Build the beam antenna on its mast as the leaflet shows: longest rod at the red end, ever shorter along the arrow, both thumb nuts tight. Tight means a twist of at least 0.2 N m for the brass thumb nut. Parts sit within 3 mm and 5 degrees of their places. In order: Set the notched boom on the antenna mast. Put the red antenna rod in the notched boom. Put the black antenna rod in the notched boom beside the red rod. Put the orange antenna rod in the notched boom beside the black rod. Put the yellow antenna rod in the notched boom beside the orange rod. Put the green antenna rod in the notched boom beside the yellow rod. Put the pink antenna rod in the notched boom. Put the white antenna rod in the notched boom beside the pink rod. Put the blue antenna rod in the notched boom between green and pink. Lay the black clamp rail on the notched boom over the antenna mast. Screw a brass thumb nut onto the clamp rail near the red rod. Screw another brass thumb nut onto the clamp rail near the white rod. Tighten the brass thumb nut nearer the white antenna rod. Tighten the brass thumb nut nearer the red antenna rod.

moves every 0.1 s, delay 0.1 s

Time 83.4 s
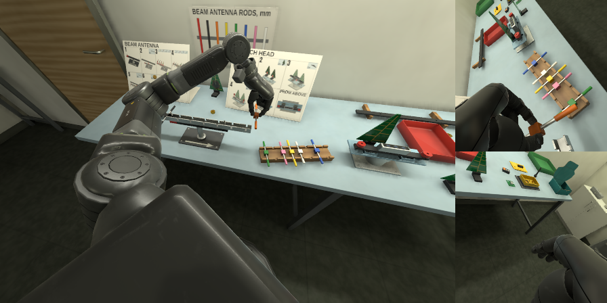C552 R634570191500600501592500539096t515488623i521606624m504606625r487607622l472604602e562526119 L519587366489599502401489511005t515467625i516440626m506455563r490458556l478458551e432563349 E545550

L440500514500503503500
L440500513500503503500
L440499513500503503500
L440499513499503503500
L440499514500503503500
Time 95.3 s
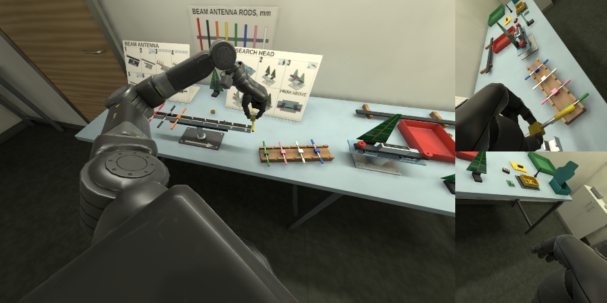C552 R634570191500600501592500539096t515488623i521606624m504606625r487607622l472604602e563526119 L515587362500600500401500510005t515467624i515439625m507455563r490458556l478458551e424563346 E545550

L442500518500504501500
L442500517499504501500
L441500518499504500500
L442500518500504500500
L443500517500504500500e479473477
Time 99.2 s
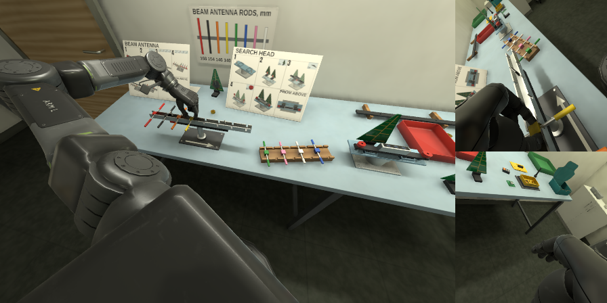C552 R634570191500600501592500539096t515488623i521606624m504606625r487607622l472604602e563526119 L456603379500600501403500524005t515467624i515439625m507455563r490458556l478458551e397538324 E545550

hold
Lt502490497i502510497r500499500
Lt500497499i500503499
Lt500501500i500499500r500501500
L501498500t500501500i500499500r500501500
L501490500t500502500i500498500
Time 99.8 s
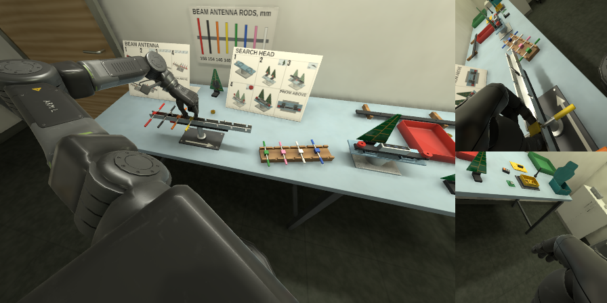C552 R634570191500600501592500539096t515488623i521606624m504606625r487607622l472604602e563526119 L456603380500600501403500524007t515468624i515438626m507455563r490458556l478458551e397538324 E545550

L502480500t500502500i500498500
L505471499t500504500i500496500
L511467497500499500500t500503500m500500502r500500503l500501501
L521473493500498500500m500501506r500501504l501502505
L531482490500497500500m500502507r500501507l500502504
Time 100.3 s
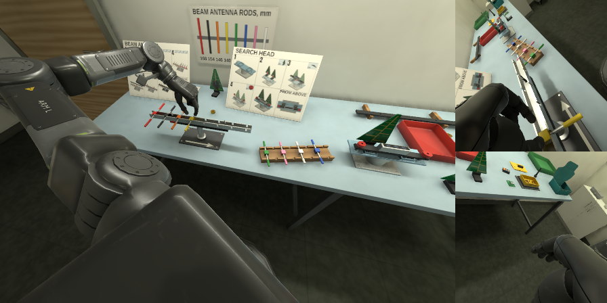C552 R634570191500600501592500539096t515488623i521606624m504606625r487607622l472604602e563526119 L457594379500600501403500524013t515472624i515434626m507455563r490459557l478458551e396536323 E545550

L541492485500496500500l501502504
L547497483500496500500m499500502r500500504l501502503
L553499480500495500500m499500502l501501503
L557500479500495499500m500500502r500500502
L559499478500495499500m500500502
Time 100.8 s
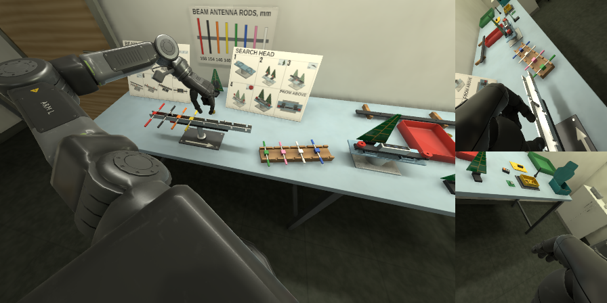C552 R634570191500600501592500538096t515488623i521606624m504606625r487607622l472604602e563526119 L476589372499600501402499518013t515473624i516433626m506457571r491460564l479462557e398539326 E545550

L559500478499495499500m500500502l500500501
L559499479499494500500m500500502
L559500479500494500500
L559500479500494500500l500499501
L559503479500495499500
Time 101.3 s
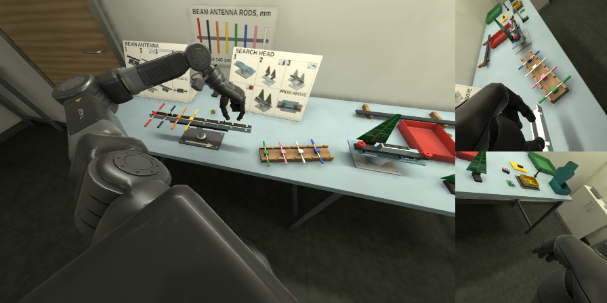C552 R634570191500600501592500539096t515488623i521606624m504606625r487607622l472604602e563526119 L503589361500600500400500509013t515473624i516433626m506457574r491460565l479462559e409553337 E545550

L558510479500495499500
L554519480500495500500
L545530483500496500500
L535538487500496500500
L523542491
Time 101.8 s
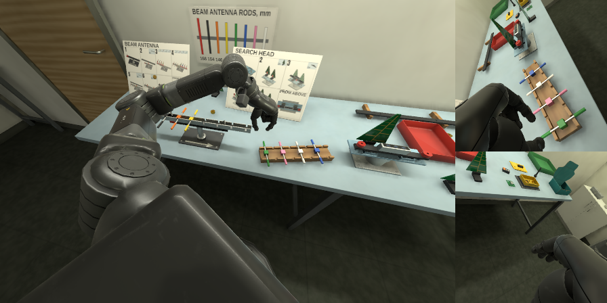C552 R634570191500600501592500539096t515488623i521606624m504606625r487607622l472604602e562526119 L528595352500600500400500501013t515473624i516433626m506457574r491460565l479461560e430569347 E545550

L515540495
L507536498
L503532499
L501525500
L500519501
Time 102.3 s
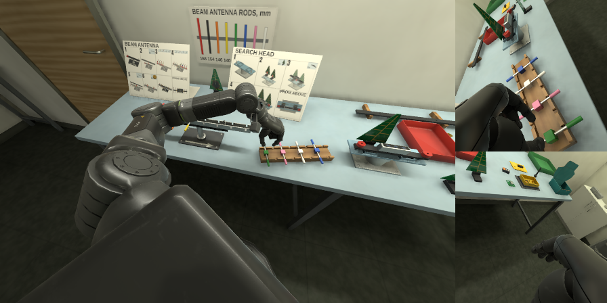C552 R634570191500600501592500539096t515488623i521606624m504606625r487607622l472604602e562526119 L535613349500600500400500499013t515473624i516433626m506457574r491460565l479461560e435578346 E545550

L500511501
hold
hold
hold
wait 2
L500500501
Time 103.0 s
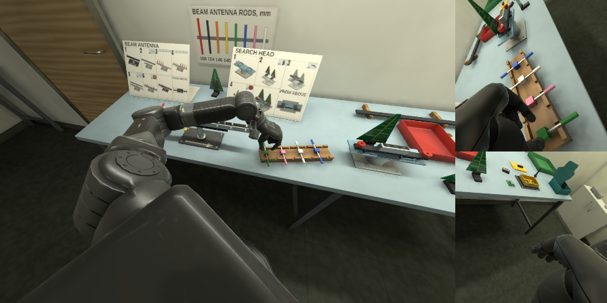C552 R634570191500600501592500539096t515488623i521606624m504606625r487607622l472604602e562526119 L535619349500600500400500499013t515473624i516433626m506457574r491460565l479461560e434579345 E545550

L499500501
hold
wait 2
L500507501t500498500i499503500
L500513502t500496499i500505499
L500516501t500498500i500502500
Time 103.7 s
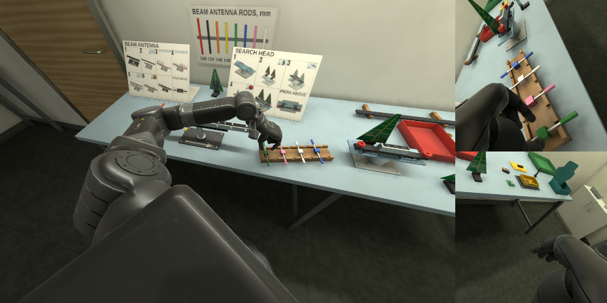C552 R634570191500600501592500539096t515488623i521606624m504606625r487607622l472604602e562526119 L535619349500600500400500499012t515472624i515433626m506457574r491460565l479461560e434579345 E545550

L500513501
L500509501
hold
L500501501
hold
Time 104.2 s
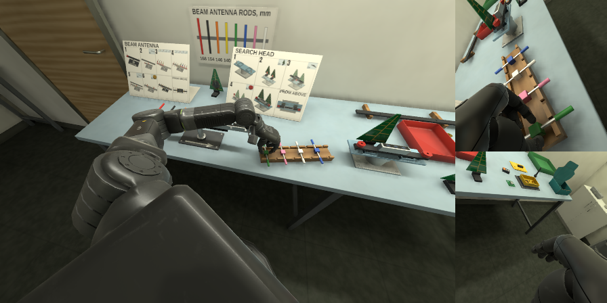C552 R634570191500600501592500539096t515488623i521606624m504606625r487607622l472604602e562526119 L535625349500600500400500499009t515471624i515435626m506457574r491460565l479461560e434581344 E545550

hold
Lt500496500i500506500
hold
Lt500496500i501507500
Li501505498
Lt501492497i502510496m500500498r499500499l500500498
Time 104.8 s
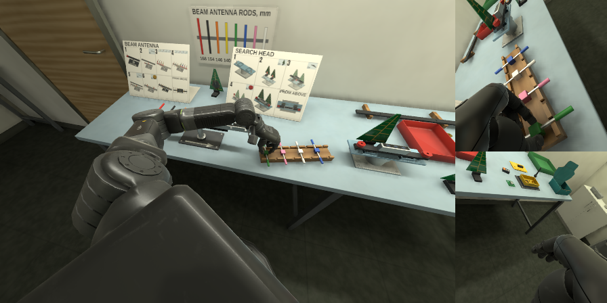C552 R634570191500600501592500539096t515488623i521606624m504606625r487607622l472604602e562526119 L535624349500600500400500499006t515469625i516439627m506457574r491460565l479461560e434581344 E545550

Lt501486495i502514494m500500497r499500497
L500495501t501485495i502514495m500500497r500500497l501500497
L500487501m500500497r500500497
L500475501m500500497r500500497l501499498
L499466501m500500497l501500498e500485506
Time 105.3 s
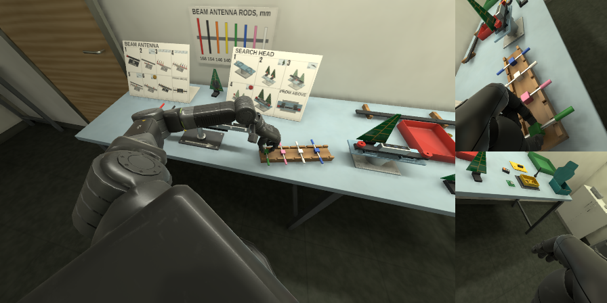C552 R634570191500600501592500539096t515488623i521606624m504606625r487607622l472604602e562526119 L535622349500600500400500499005t515468624i516440625m507457570r490460562l479461556e434581344 E545550

L496457503m500500497r500500497l500500498
L490451505
L483449508500502500500t502486496m500500497r500499497l500500498
L474451511500503500500
L465457516499504500500m500500497r500499498l500499498
